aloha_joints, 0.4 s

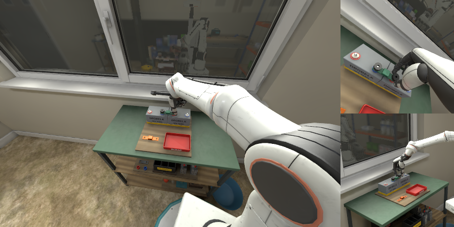R joints -43 9 101 -36 45 29, 537 401 143, -1 0 -100, 96 30 -1, 4, tips 8 48 177, 34 85 178, 8 63 114, -14 58 101, -30 56 91. Torso joints 353. Camera 16 192 644, 66 30 -69, 41 -91 0
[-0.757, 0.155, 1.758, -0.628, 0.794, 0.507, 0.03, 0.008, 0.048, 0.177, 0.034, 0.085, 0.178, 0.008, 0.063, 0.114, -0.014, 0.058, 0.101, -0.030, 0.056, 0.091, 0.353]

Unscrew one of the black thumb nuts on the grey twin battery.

[-0.756, 0.156, 1.759, -0.628, 0.790, 0.507, 0.00, -0.001, 0.051, 0.178, 0.041, 0.084, 0.178, 0.008, 0.063, 0.113, -0.014, 0.058, 0.101, -0.030, 0.056, 0.091, 0.353]
